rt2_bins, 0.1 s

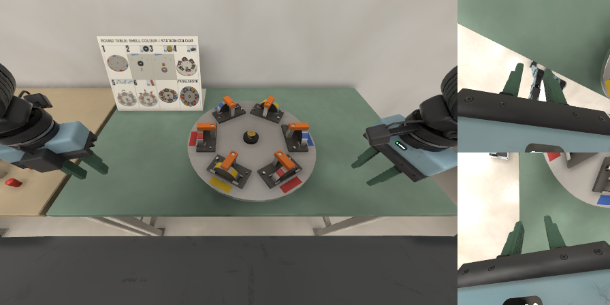R 350 -316 1005, 0 0 -100, 95 30 0, 36. L 352 312 1008, 1 0 -100, 26 -97 0, 36. Base. Head 0 54. Camera 181 0 1315, 59 0 -81, 0 -100 0

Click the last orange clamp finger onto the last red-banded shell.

1 128 128 128 128 128 128 172 128 128 128 128 128 128 172 128 128 128 128 128
